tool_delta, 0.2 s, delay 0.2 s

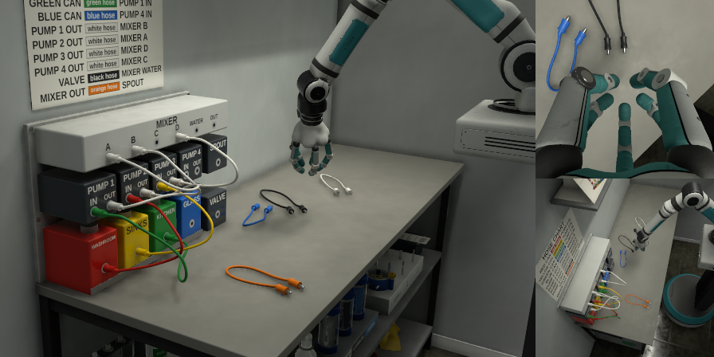R 132 471 1692, 3 94 34, 76 20 -62, 33, tips 0 -25 146, 23 -8 146, 14 20 146, -14 20 147, -23 -7 146. Base. Camera 641, 1 29 96, 100 -3 0

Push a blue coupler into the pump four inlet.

R469428563499501500501t500500500i500500500m500500500r500500500l500500500 B500500500
